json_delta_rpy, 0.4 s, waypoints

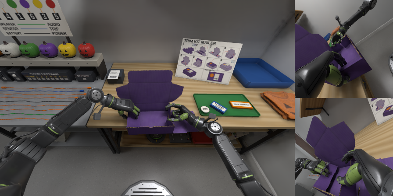R 462 -110 81, -3 99 -12, 100 4 7, 51, tips 13 13 124, 24 79 125, 6 79 125, -10 40 66, -22 39 60. L 454 91 54, 4 -22 -98, -7 97 -22, 35, tips 15 -22 124, 24 -72 125, 7 -73 125, -10 -40 65, -22 -39 59. Base. Head 0 46. Camera 101 1 573, 69 0 -72, 1 -100 0

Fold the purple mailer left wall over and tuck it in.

{"right": {"position": {"x": -2.0, "y": 0.3, "z": -5.3}, "rotation": {"roll": 0.1, "pitch": 1.0, "yaw": 0.1}, "grip": 0.54, "thumb": {"thumb_x": -1.0, "thumb_y": -1.0, "thumb_z": 0.0}, "index": {"index_x": 0.0, "index_y": 0.2, "index_z": 0.0}, "middle": {"middle_x": -2.6, "middle_y": -1.3, "middle_z": -0.2}, "ring": {"ring_x": 0.0, "ring_y": 0.0, "ring_z": 0.1}, "little": {"little_x": 0.2, "little_y": 0.0, "little_z": 0.1}}, "left": {"position": {"x": -4.0, "y": 7.9, "z": -9.4}, "rotation": {"roll": 12.9, "pitch": -13.9, "yaw": -1.0}, "grip": 0.26, "thumb": {"thumb_x": 0.8, "thumb_y": -5.8, "thumb_z": -0.9}, "index": {"index_x": -0.3, "index_y": 4.2, "index_z": -0.1}, "middle": {"middle_x": 0.0, "middle_y": 4.2, "middle_z": -0.3}, "ring": {"ring_x": 0.0, "ring_y": -0.8, "ring_z": -1.1}, "little": {"little_x": 1.0, "little_y": -1.0, "little_z": -2.0}}, "base": {"forward": -0.3, "left": -0.8, "turn_left": 0.0}, "head": {"pan": -0.1, "tilt": 0.0}}
